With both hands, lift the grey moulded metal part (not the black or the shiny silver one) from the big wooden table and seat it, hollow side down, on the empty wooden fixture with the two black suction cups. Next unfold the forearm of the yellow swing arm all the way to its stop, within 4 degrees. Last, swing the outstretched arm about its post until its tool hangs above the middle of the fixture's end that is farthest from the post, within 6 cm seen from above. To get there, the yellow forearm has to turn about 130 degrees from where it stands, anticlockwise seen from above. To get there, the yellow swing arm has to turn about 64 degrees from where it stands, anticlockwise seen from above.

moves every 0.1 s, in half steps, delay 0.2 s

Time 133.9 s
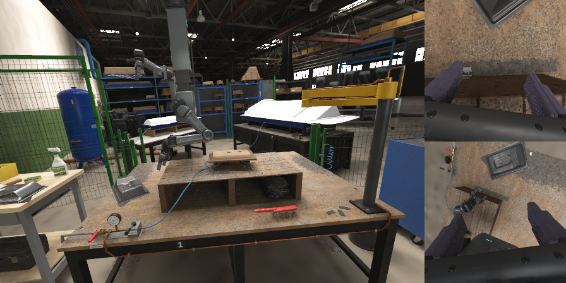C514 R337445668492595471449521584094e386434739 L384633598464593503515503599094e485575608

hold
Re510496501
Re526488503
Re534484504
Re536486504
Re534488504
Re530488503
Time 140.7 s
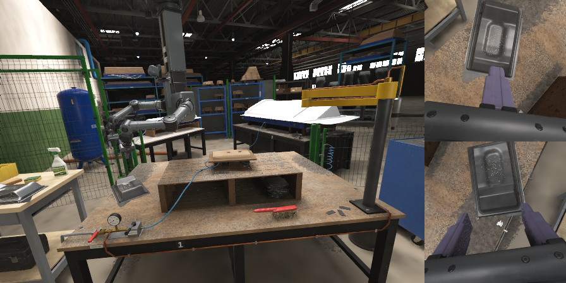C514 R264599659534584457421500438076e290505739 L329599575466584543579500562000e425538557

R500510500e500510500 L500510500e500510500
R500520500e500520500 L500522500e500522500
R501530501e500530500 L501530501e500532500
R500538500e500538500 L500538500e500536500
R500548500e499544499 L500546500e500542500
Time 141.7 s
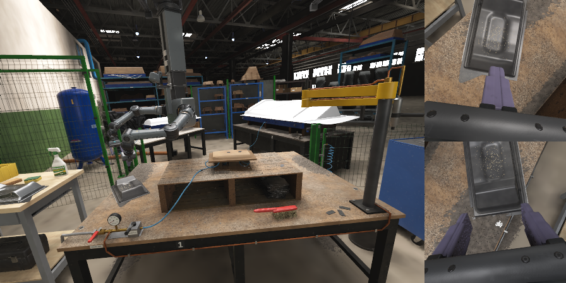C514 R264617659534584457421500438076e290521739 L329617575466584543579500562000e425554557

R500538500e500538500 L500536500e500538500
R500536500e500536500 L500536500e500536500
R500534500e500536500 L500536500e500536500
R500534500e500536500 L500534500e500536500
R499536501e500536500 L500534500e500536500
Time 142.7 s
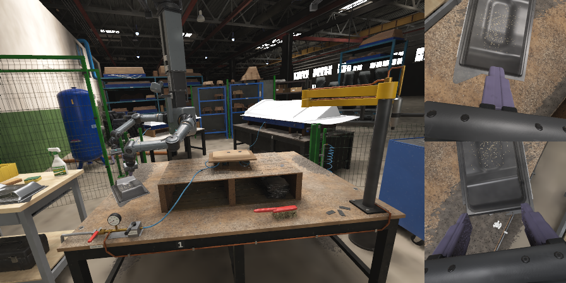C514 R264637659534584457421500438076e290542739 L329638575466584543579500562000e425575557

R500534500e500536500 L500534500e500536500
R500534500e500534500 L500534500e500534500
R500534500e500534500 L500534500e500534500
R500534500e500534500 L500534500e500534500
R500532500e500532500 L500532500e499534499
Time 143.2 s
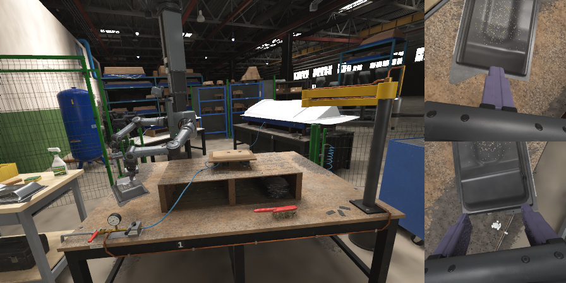C514 R264647659534584457421500438076e290552739 L329647575466584543579500562000e425585557

R500524500e500530503 L500524500e500532497
R500512500e500518503 L500512500e500520497
hold
hold
hold
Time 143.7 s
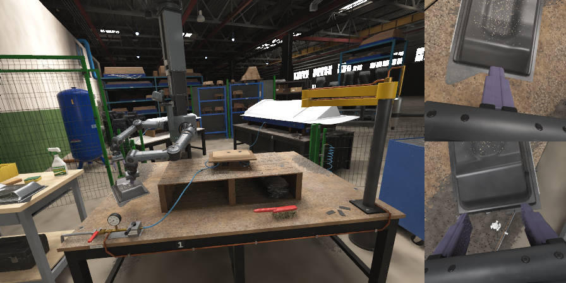C514 R264652659534584457421500439076e290558739 L329652575466584543579500562000e425591557

hold
R500502500 L500502500
R501510501503500503484 L500508500497500497500
R503524506510500508500 L503524500490500492500e489490499
R504538507516500512500 L506538500484500488500e483482499
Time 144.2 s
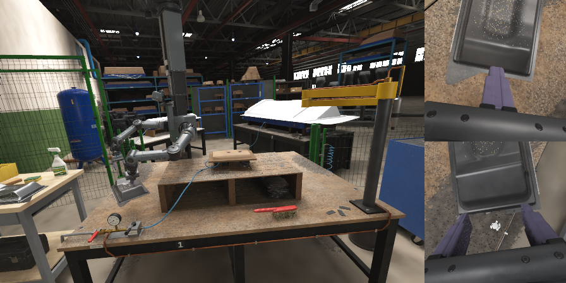C514 R264653659533584458421500438076e290558739 L329653575467584542579500562000e424591557

R504546507522502515500e499510474 L507544496478502485500e473480503
R502548509525502518500e499512472 L507546496475502482500e463480506
R499546511526500520500e499510466 L509546495474500480500e454478509
R499546511527500521500e501514462 L509546495474500480500e451484514
R500546508527500521500e502518458 L506546495474502480500e449492521
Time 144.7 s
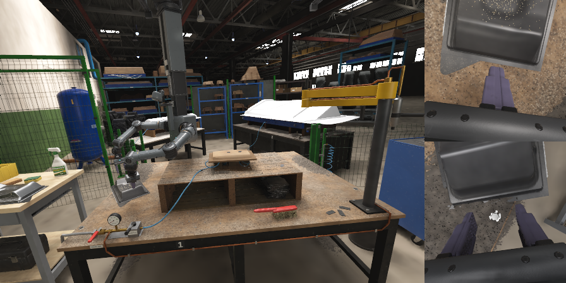C514 R265665661519595476421501439060e290560732 L331665574481595524579500561000e416585558

R500550508526500520500e504526453 L506550495474502480500e445492525
R498558510526502520500e505538452 L506556495473500482500e442498531
R500560508520502517500 L506560495478500485500
R501556504510500508500 L504554499
R501544501 L501544501496500498500
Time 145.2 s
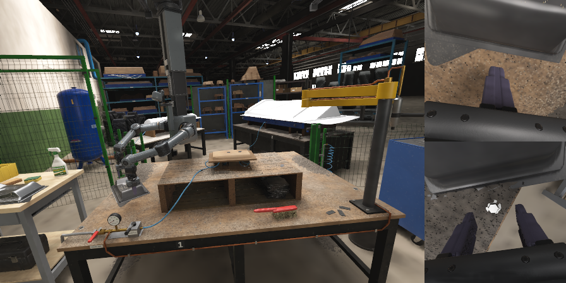C514 R265680664501600499420500440060e292568719 L333680573499600501580500560000e402585565

R501532499 L501534501
R500520500 L499520501
R500510500
hold
hold
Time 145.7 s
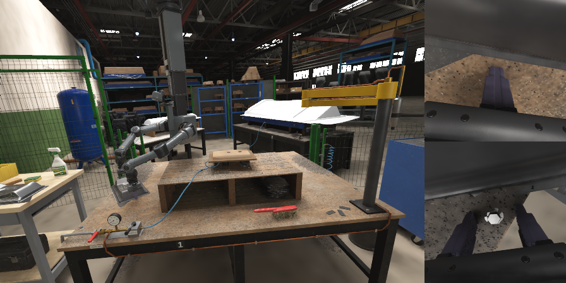C514 R265688664500600500420500440060e293573717 L333688573500600500580500560000e400589568

L500502500
hold
R500502500 L500504500
R500506500 L500506500
R500506500 L500508500
R500506500 L500506500
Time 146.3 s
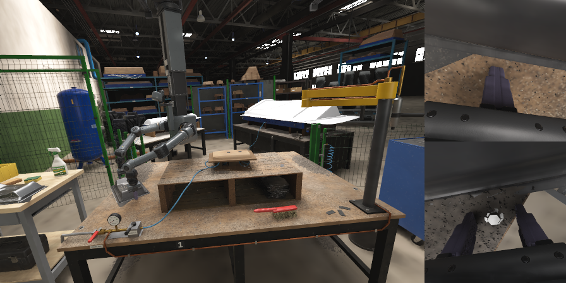C514 R265688664500600500420500440060e293574716 L333689573500600500580500560000e400589568

R500506500 L500506500
L500506500
R500502500 L500506500
hold
L501508501
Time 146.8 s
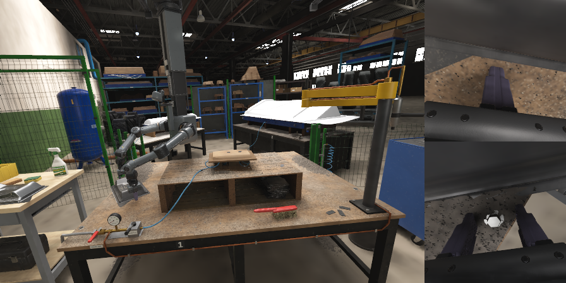C514 R265690664500600500420500440059e293574716 L333690573500600500580500560000e400590568

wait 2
R506502492 L495508510
R514502482 L489508518
R517502480 L483508526
R512504486 L483508529
R513502488500500500500 L484508525
R517502482 L481508530
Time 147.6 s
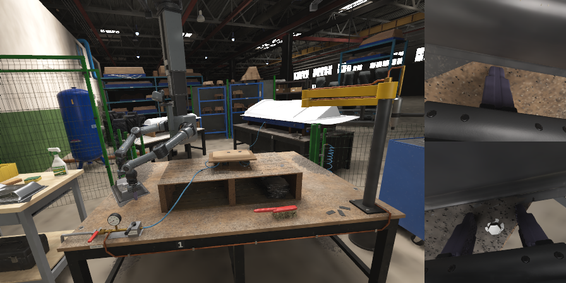C514 R267690661500600500420500440060e293575714 L332690574501600499579500561000e397590570

hold
L481508530507502505500
hold
hold
R517502482 L481506530
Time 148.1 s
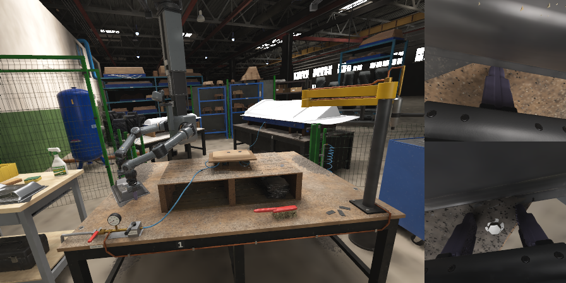C514 R267690661498600503420500440060e294575713 L332690574503600497579500561000e396590571

R517498482e501498499 L481502530e497500505
R517490482e501490499 L481494530e497492505
R517478480e501480499 L481482530e498484504
R514468474e500472500 L480470526e499474501
R514462471e500468500 L479460522e499468501
R514456474e500462500 L479454522e500462500
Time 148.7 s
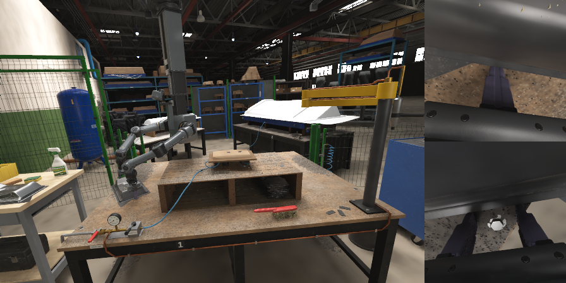C514 R267687662498600504420500440060e294570713 L332688576503600497579499561000e395586571

R514450474e499456501 L479448524e501458499
R514448474e498456504 L479446524e501458499
R514452474e500458503 L480450523e501458499
R514454474e500458500 L480452523e500458500
R514454474e500458500 L480452523e500458500
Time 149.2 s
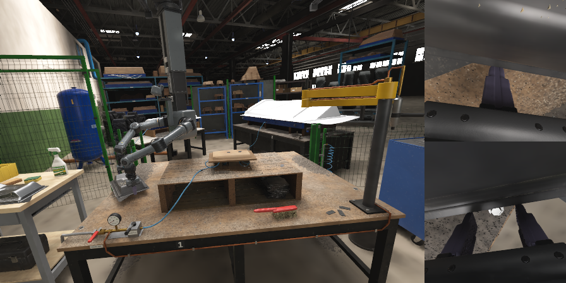C514 R267675662498600504420500440060e294559713 L332676575503600497579500561000e396575571

R514454474e499458501 L480452523e500460500
R514458474e500462500 L480456523e500464500
R516458475e500464503 L480456523e500464500
R515458475e500464503 L480458523e499462501
R514456474e500460500 L480454523e500460500
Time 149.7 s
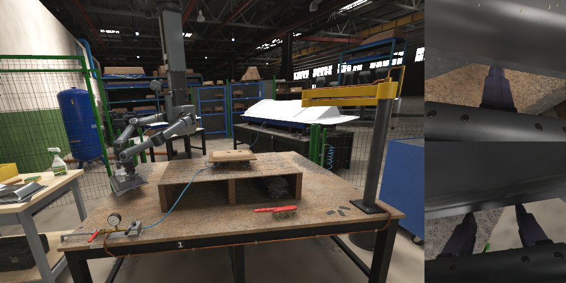C514 R267663662498600504420501440060e294547713 L332664575503600497579499561000e396563571

R514456474e500460500 L480454523e500462500
R514458474e500462500 L480456523e500464500
R514460474e499464501 L482458525e499464501
R514458474e500462503 L482456524e499462501
R514454474e500460503 L480452523e500460500
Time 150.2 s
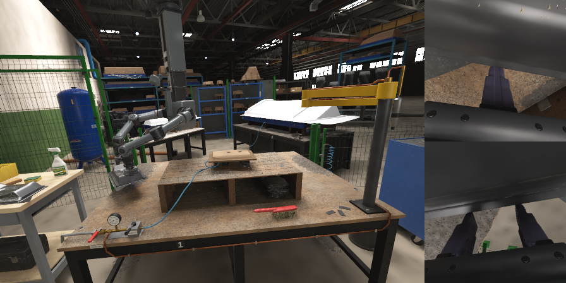C514 R267653662498600504420501440060e294537713 L332654575503600497579499561000e396552571

R514454474e499458501 L480452523e499460501
R514456474e500460500 L479456524e499462501
R514458474e499462501 L479458524e499464501
R514462474e500466503 L480460523e499466501
R514458474e500464503 L480456523e500464500
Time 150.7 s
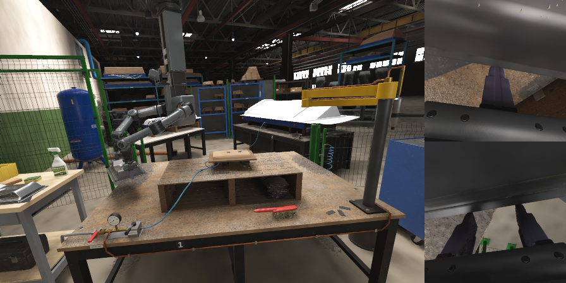C514 R267641662498600504420501440060e294525713 L332643575503600497579500561000e396541571

R515456475e500460503 L480454523e500462500
R514456474e499460501 L480454523e500462500
R514460474e500464500 L480458523e500464500
R514460474e499464501 L480458523e500464500
R514460474e500464503 L480458523e500466500
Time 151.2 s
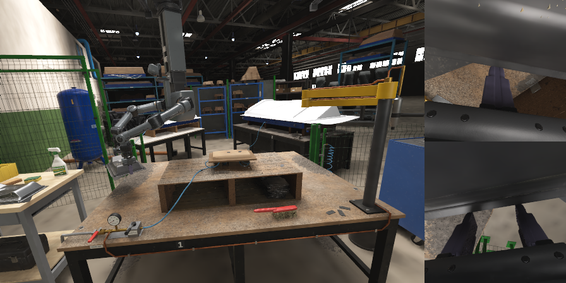C514 R267631662498600504420501440060e294515713 L332632575503600497579500561000e396531571

R514460474e500466503 L480458523e500466500
R514462474e500466503 L482460524e500466503
R516456475e500460503 L480456523e499462501
R514454474e499458501 L480454523e500460500
R514458474e499462501 L480456523e500462500
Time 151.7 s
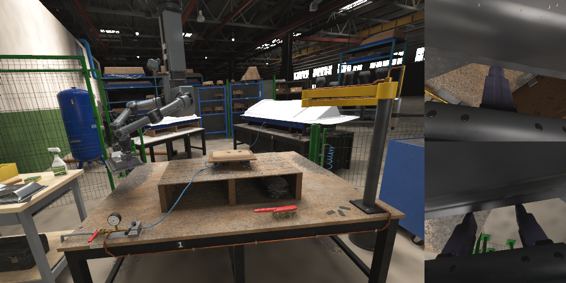C514 R267621662498600504420501440060e294505713 L332622575503600497579499561000e396521571

R514458474e500462503 L482456524e500464500
R515460475e500464503 L480458523e499464501
R514458474e500464503 L480456523e499464501
R514458474e500462500 L480454523e500462500
R514458474e500460500 L479456524e500462500
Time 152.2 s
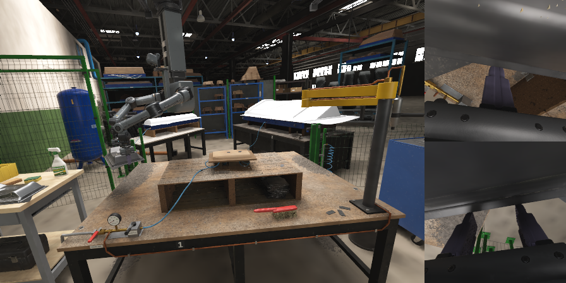C514 R267610662498600504420501440060e294494713 L332611575503600497579500561000e396510571

R514460474e500464503 L480458523e499466501
R514464474e500468500 L482462524e500468503
R514470474e501470499 L482470524e498470504
R514478474e501478499 L480478523e498478504
R516486475 L480484523e499488501
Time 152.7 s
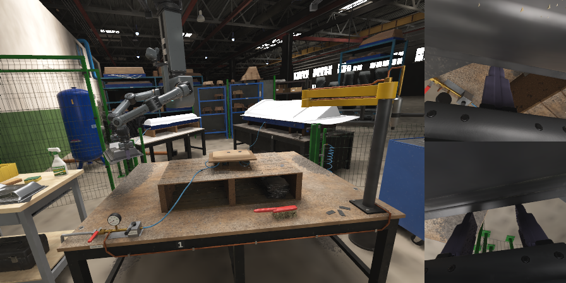C514 R267601662498600504420501440060e294485712 L332602575503600497579500561000e396500571

hold
hold
hold
L480490523
R514494474 B496500500
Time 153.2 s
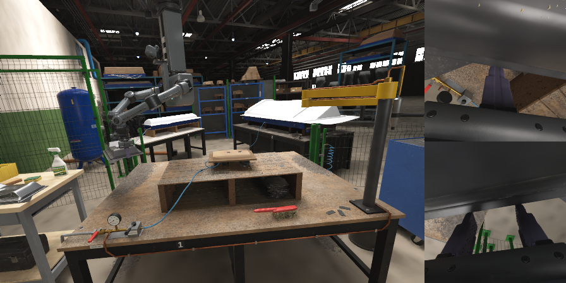C514 R267599662498600504420501440060e294483712 L332600575503600497579500561000e395499572

B487500500
B474499500
B462499500
B452498499
B445498499
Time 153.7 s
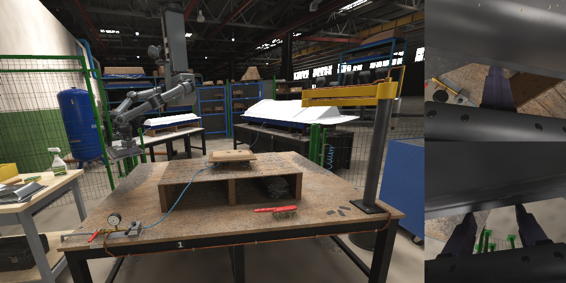C514 R275599668498600504420501440060e302483718 L340600581503600497579500561000e404499578

B440498500
L482494525 B438498500
B440498500
B444498500
B450499500
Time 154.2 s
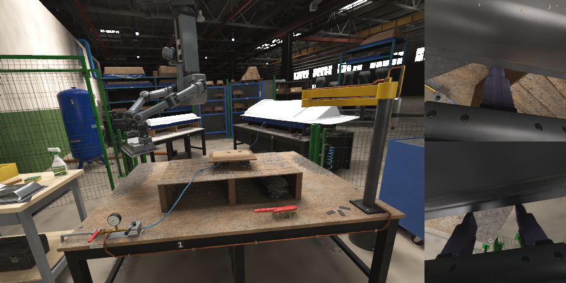C514 R302599689498600504420501440060e329483738 L367600602503600497579499561000e430499598

B458499500
B469499500
B481499500
hold
B500501501
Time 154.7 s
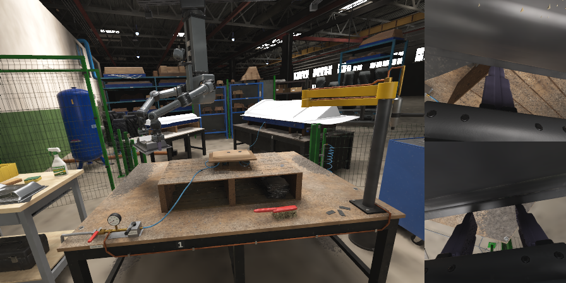C514 R319599701498600504420501440060e345483751 L384600614503600497579499561000e447499610

B501503503
B501504506
B500506508
B500507510
B500508512
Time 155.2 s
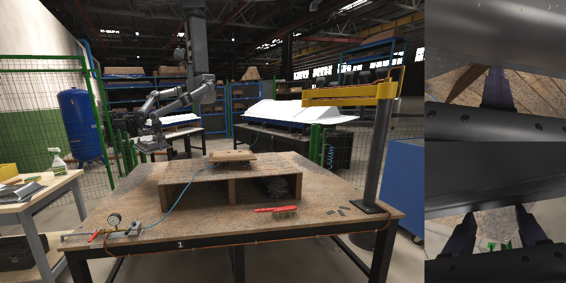C514 R319599697498600504421501439060e346483747 L386600611503600497578500562000e449499608

B501509513
B501509514
B500509514
B500510514
B501510514
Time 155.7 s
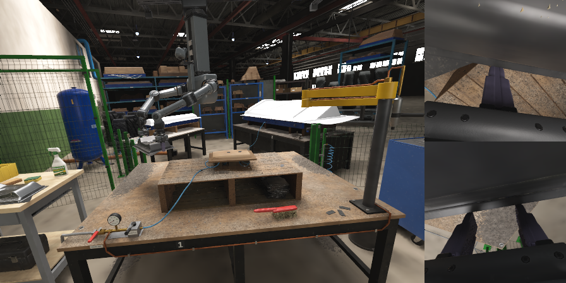C514 R324599685498600504424501435060e348483737 L394600603503600497575500566000e458499603

B501509514
B501508513
B501508511
B500507509
B500505507
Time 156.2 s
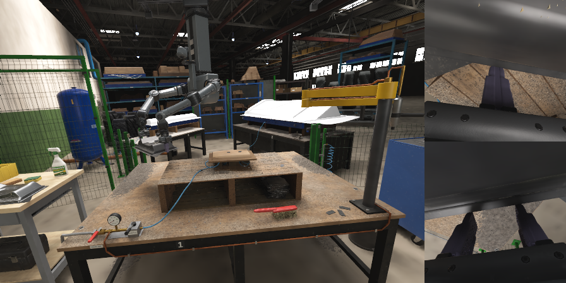C514 R329599673498600504428501431060e350483726 L404600595503600497571500570000e467499598

B500503505
B500502503
hold
B501501502
B501503504
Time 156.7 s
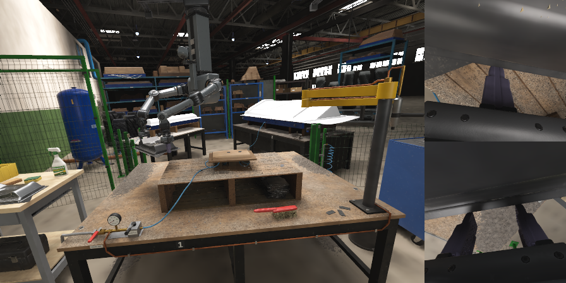C514 R331599670497600503429501430060e351483723 L407600592503600498570500571000e471499597

B500505507
B500506509
B501507511
B501508512
B501509513
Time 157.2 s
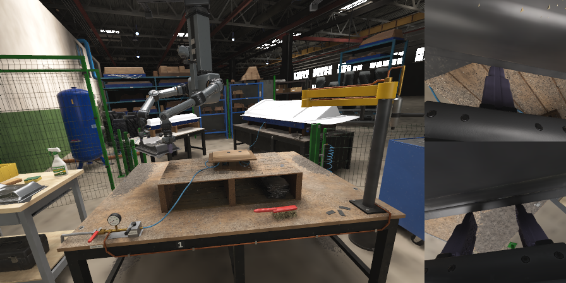C514 R334599663497600503431501428060e353483717 L412600588503600498568500573000e475499595

B501510514
B501510514
B500510514
B500509514
B501509513
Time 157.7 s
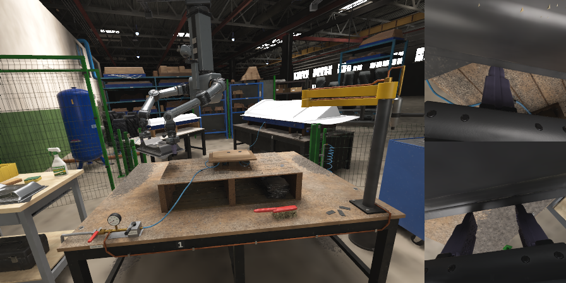C514 R340599651497600503435501424060e356483706 L423600581503600498564500577000e486499590

B501508512
B501507510
B500505508
B500504506
hold
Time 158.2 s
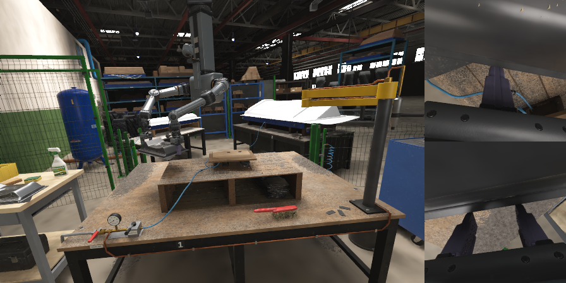C514 R346599642497600503438501422060e359483698 L431600575503600498561500579000e494499588

B500501501
B500501502
B500503504
B501504506
B501506508
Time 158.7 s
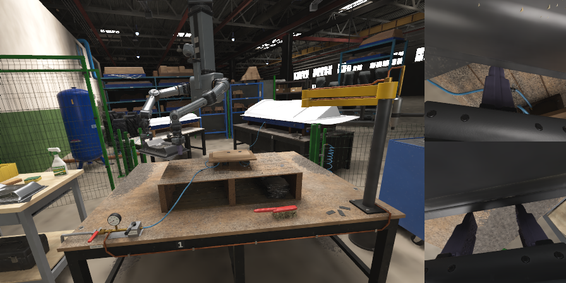C514 R348599640497600503439501421060e360483696 L433600574503600498560500580000e496499587

B501507510
B500508512
B500509513
B501510514
B501510514
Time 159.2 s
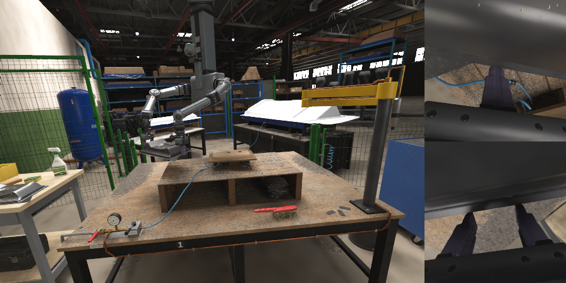C514 R354599632497600503442501418060e364483688 L442600569503600498557500582000e504499585

B501509514
B501509514
B501509513
B501508512
B500507511
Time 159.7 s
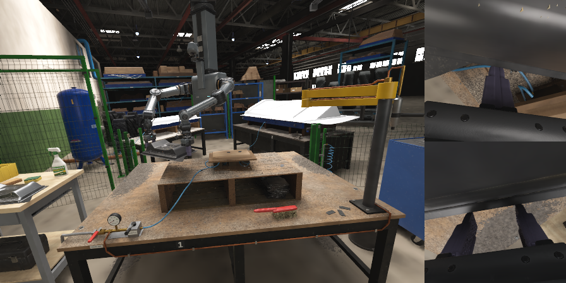C514 R362599621497600503447501415060e369483677 L453600563504600498552500585000e514499582

B500506509
B500504506
B500503504
hold
B501501502
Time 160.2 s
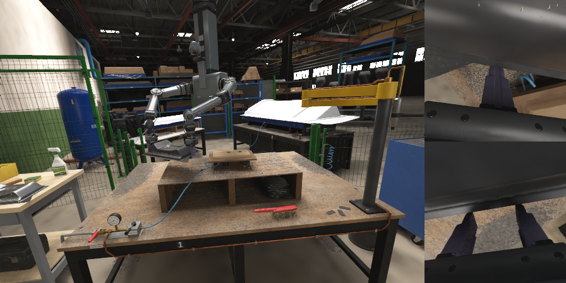C514 R367599615497600503449501414060e372483672 L460600560504600498549500587000e520499581

B501503505
B501506509
B500508511
B500509512
B501509513
